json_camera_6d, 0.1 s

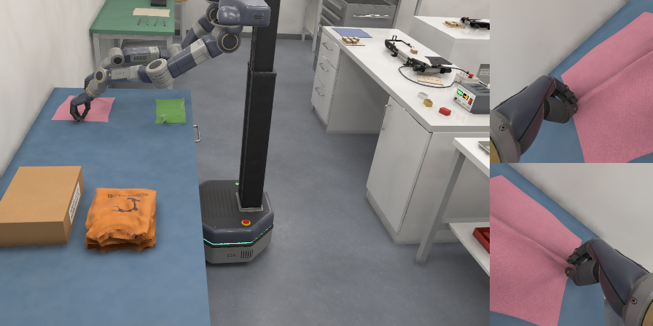R -755 -337 2208, -13 85 51, -99 -7 -13, 0, tips 16 43 122, 22 56 125, 4 55 124, -12 51 122, -28 53 109. L -737 -208 1999, -12 85 52, 99 7 13, 0, tips 17 -43 122, 22 -56 125, 4 -54 124, -13 -52 122, -28 -54 109. Base. Camera 1727, 7 -85 -52
{"right": {"position": [-0.755, -0.337, 2.208], "rotation": [0.073, 0.520, -0.851, -0.989, -0.069, -0.127], "gripper": 0.000, "thumb": [0.016, 0.043, 0.122], "index": [0.022, 0.056, 0.125], "middle": [0.004, 0.055, 0.124], "ring": [-0.012, 0.051, 0.122], "little": [-0.028, 0.053, 0.109]}, "left": {"position": [-0.737, -0.208, 1.999], "rotation": [-0.071, -0.526, 0.847, 0.990, 0.068, 0.126], "gripper": 0.000, "thumb": [0.017, -0.043, 0.122], "index": [0.022, -0.056, 0.125], "middle": [0.004, -0.054, 0.124], "ring": [-0.013, -0.052, 0.122], "little": [-0.028, -0.054, 0.109]}, "base": [0.000, 0.000, 0.000]}

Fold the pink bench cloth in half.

{"right": {"position": [-0.754, -0.348, 2.202], "rotation": [0.073, 0.520, -0.851, -0.990, -0.069, -0.127], "gripper": 0.000, "thumb": [0.018, 0.058, 0.116], "index": [0.021, 0.045, 0.121], "middle": [0.004, 0.052, 0.122], "ring": [-0.012, 0.051, 0.122], "little": [-0.028, 0.053, 0.109]}, "left": {"position": [-0.735, -0.218, 1.993], "rotation": [-0.072, -0.526, 0.847, 0.990, 0.066, 0.125], "gripper": 0.000, "thumb": [0.017, -0.057, 0.116], "index": [0.021, -0.046, 0.121], "middle": [0.004, -0.052, 0.123], "ring": [-0.013, -0.053, 0.122], "little": [-0.028, -0.055, 0.109]}, "base": [0.000, 0.000, 0.000]}
